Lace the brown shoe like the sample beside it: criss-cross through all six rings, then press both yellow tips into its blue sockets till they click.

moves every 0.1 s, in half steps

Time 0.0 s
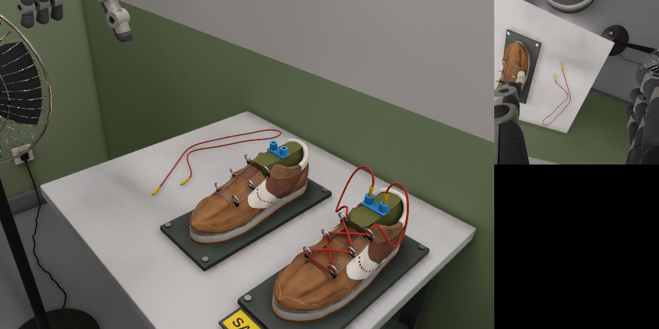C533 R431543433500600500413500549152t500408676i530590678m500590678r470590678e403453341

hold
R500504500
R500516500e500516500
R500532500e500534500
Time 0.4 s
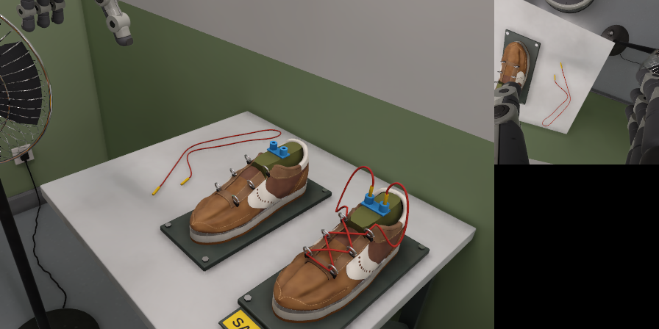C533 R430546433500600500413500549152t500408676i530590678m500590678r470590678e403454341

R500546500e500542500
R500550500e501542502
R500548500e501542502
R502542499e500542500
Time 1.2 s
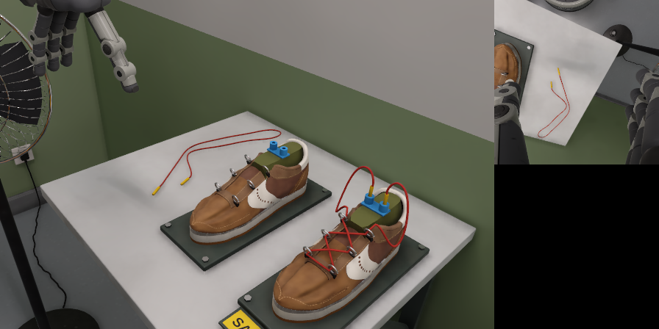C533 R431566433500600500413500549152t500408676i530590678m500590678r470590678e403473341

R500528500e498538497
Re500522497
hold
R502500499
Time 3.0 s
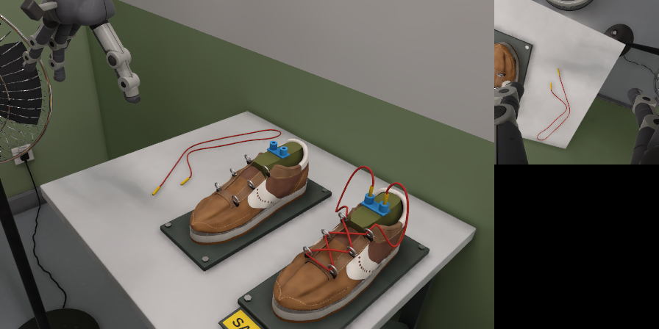C533 R432570434500600500412500548145t500414677i530624657m500583679r470624657e403478342

R534544515t500510499m500489499
R534544515501500502500t500508499m500490499
R532542516502500503500t500507500m500489500
R534542515t500507500m500488500
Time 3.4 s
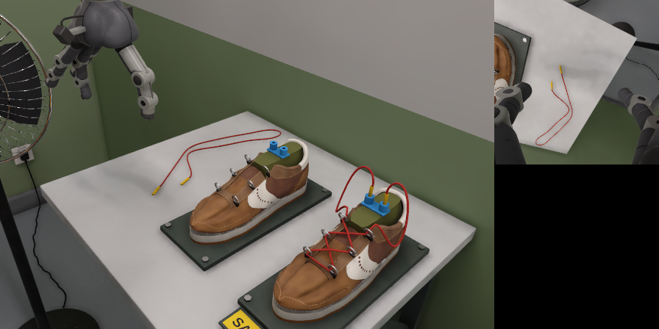C533 R440580438498600501412498548123t500424676i530625657m500570678r470625657e408481348

R534542515501498502500t500507500m500488500
R532544516501498502500t500507500m500488500
R531544515503498500500t500508500m500488500
R532542513503498500500t500508500m500488500
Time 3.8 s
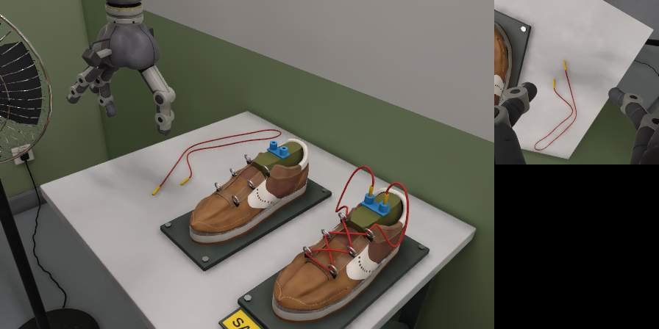C533 R447590441497600501412496546101t500432676i530625657m500555678r470625657e413484355

R534542515t500509500m500488498
R534542515502500503500t500509500m500488493
R534542515502498503500t500509500m500488488
R532542513t500510499m500487484
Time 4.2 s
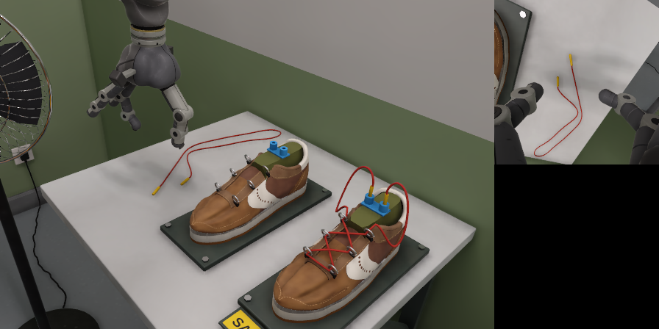C533 R454599444495600502411494546075t500441676i530625657m500539669r470625657e419489361

R532544516503498500500t500510499m500489488
R531542515t500510499m500490494
R522526509501500502500t500512492m500490498
Rt500512487m500488499
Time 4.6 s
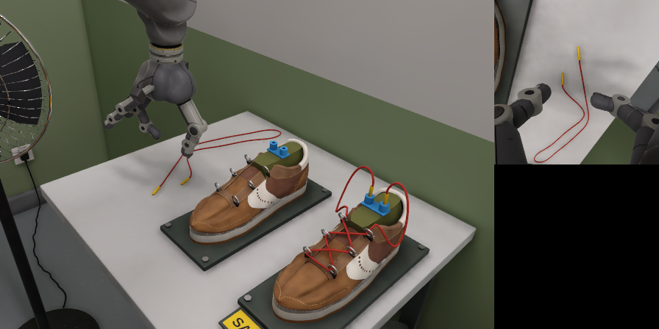C533 R460607447493600503411493545049t500454673i530625657m500527660r470625657e425493366

Rt500513484m500488500
Rt500512488m500495500
Rt500509493m500495500
Rt500507498m500498500
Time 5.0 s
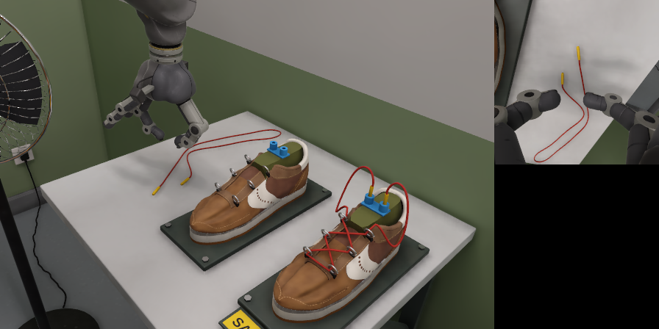C533 R460607447493600503411493545027t500468657i530625657m500518660r470625657e425493366

Rt500505500
Rt500505501
Rt500508500
hold
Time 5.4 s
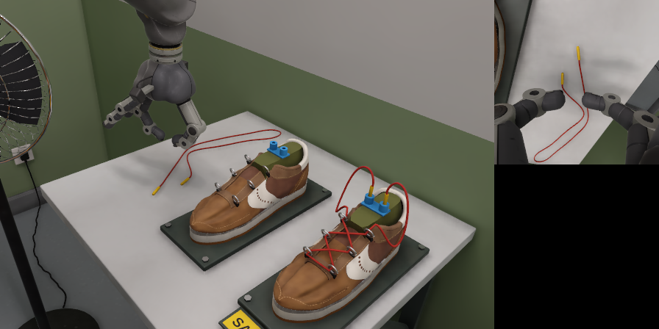C533 R460607447494600503411493545019t500474658i530625657m500517660r470625657e425493366

Rt500506500
Rt500505500
Rt500504500
R504508502t500502499i500499502m500495498r500499502
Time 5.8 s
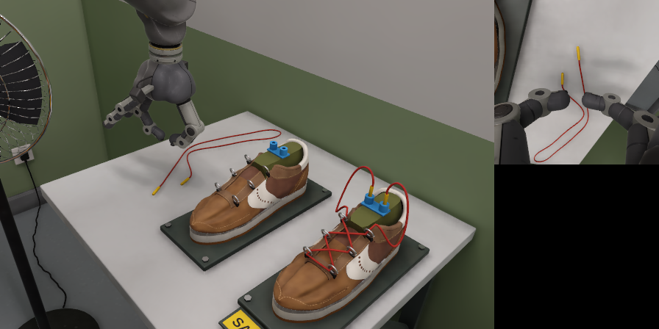C533 R460607447494600503411493545014t500480658i530625657m500517660r470625657e425493366

R510522507t500502500i500501500m500499500r500501500
R514534512500502500500t500502498i500498502m500495498r500498502
R515536514t500501500i500499500m500502501r500499500
R514534512i500500499r500500499
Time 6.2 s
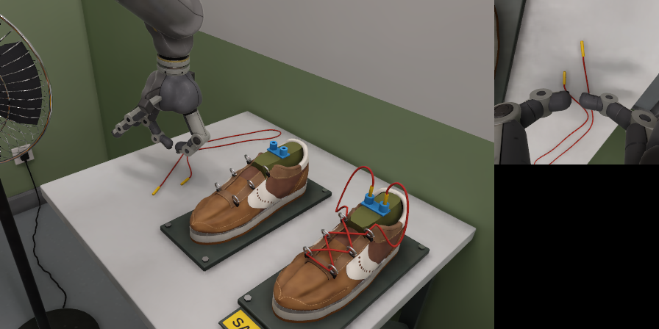C533 R463614450493600503411493546010t500481657i530623658m500514659r470623658e428497369

R516534511502502499500
R517534512i500502499r500502499
R516534511i500501500r500501500
R516536511500502500500
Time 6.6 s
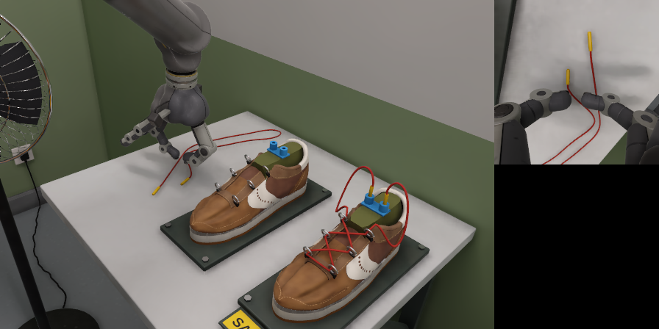C533 R466621452494600503412493547012t500481658i530626656m500516660r470626656e431502374

R516534511i500499501r500499501
R512526509
R505512504
hold
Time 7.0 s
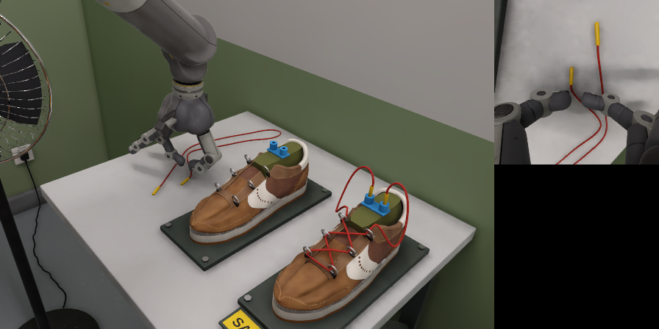C533 R468626454494600503412493547012t500481658i530624657m500516660r470624657e433506377

hold
hold
R503516498494500499500
R506530495492500499500
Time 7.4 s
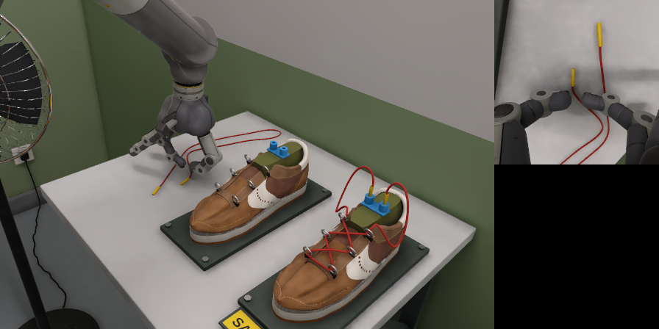C533 R469628453494600501412494548012t500481658i530624657m500516660r470624657e433507377

R503534498493500500500
R502524499
R502512499
hold
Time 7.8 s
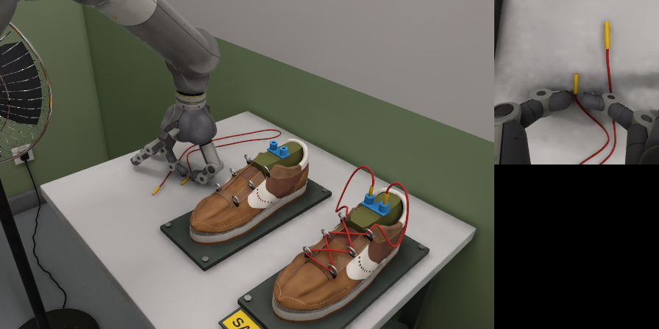C533 R469633453494600498412495548012t500481658i530624657m500516660r470624657e435510380

hold
Rt500504500m500496500
R500500500498500501500t500505500m500495500
Rt500505500m500495500
Rt500504500m500495500
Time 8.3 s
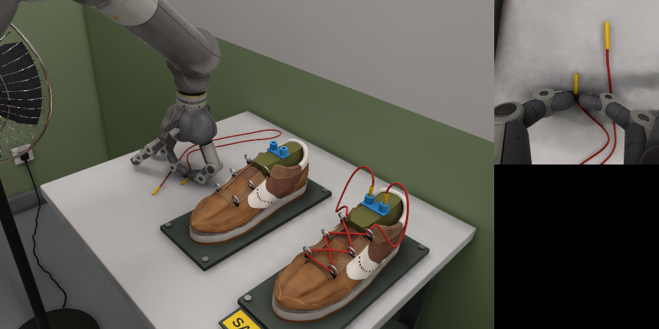C533 R469633453493600498412495548004t500485658i530624657m500512660r470624657e435510380

Rt500504500m500495500
Rt500504500m500495500
Rt500504500m500497500
Rt500501498m500496497
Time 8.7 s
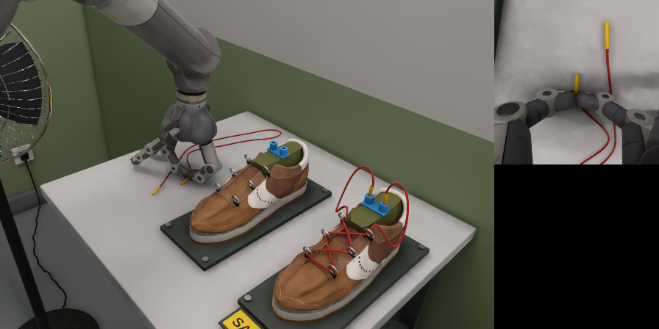C533 R469633453493600498412495548000t500488658i530624657m500509661r470624657e435510380

Rt500505496i500497503m500489492r500497503
Rt500509493i500493506m500482487r500493506
Rt500511493i500490508m500481488r500490508
Ri500492507r500492507
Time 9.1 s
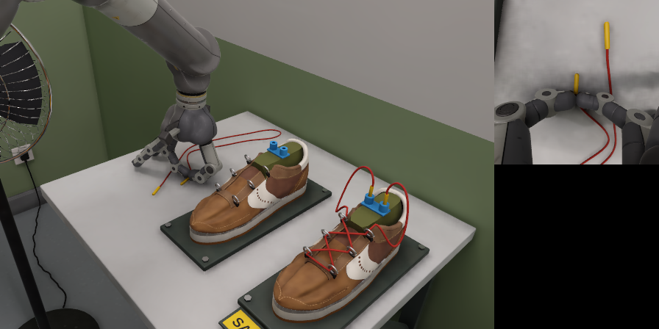C533 R469633453493600498412495548000t500487658i530619662m500509660r470619662e435511380

R500494500i500492506r500492506
R500484500i500492506m500481487r500492506
R500468500t500512492i500492505r500492505
R500456500
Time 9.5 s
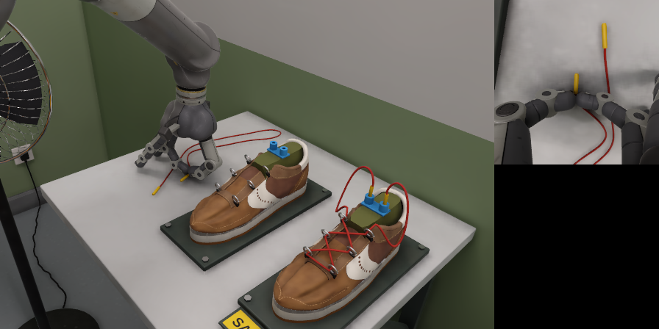C533 R469629453493600498412495548000t500487658i530609669m500509661r470609669e434509379

R500448500
R500444500i500495503r500495503
R500456500i500494503r500494503e484484492
hold
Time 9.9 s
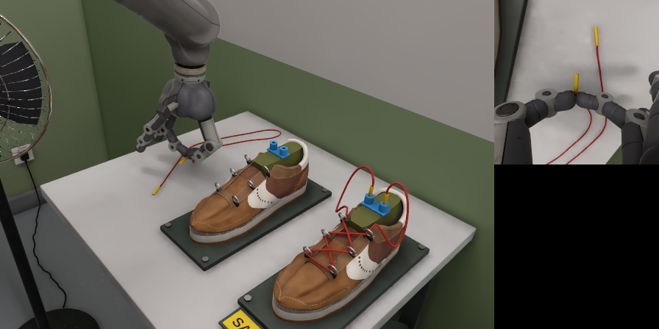C533 R469618453493600498412495548000t500487658i530603673m500509661r470603673e431504376

hold
R500502500i500496502r500496502
hold
Ri500496502r500496502
hold
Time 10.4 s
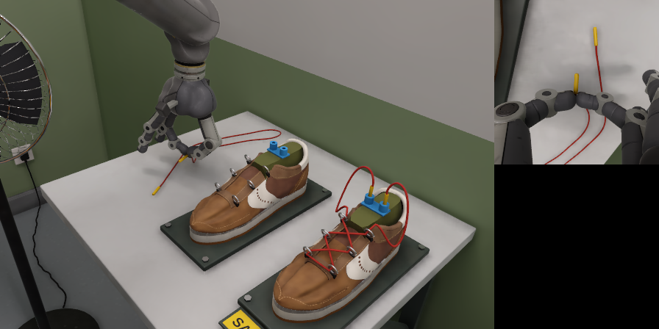C533 R469618453493600498412495548000t500487658i530597676m500509661r470597676e431505377

hold
R500490493500520500500
R499480486501546502500
R499474481502560503500
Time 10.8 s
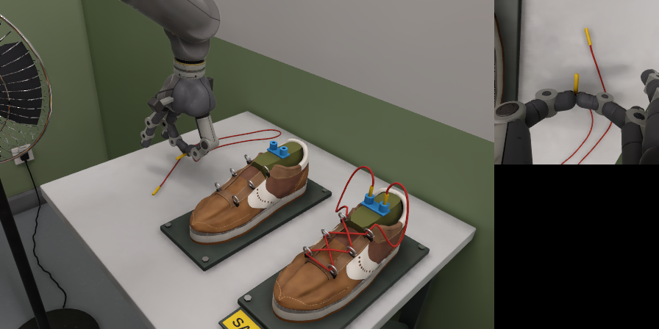C533 R469615451492600500425494566000t500487658i530596676m500509661r470596676e430502375

R497474480502562503500
R499474481501562502500
R499474481501560502500
R500474480501560504500
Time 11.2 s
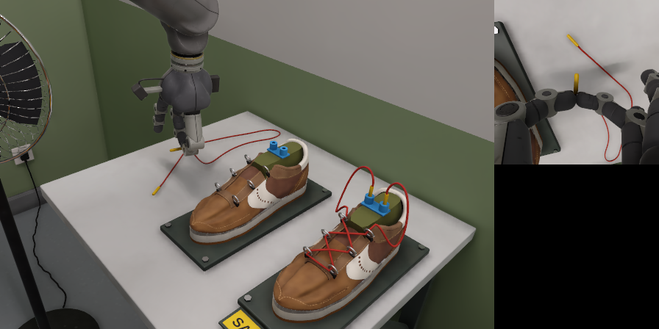C533 R468609447492600505464492593000t500487658i530596676m500509661r470596676e425497370

R499476478501560504500
R497476480501562502500
R497474480501562502500
R497474480501560504500
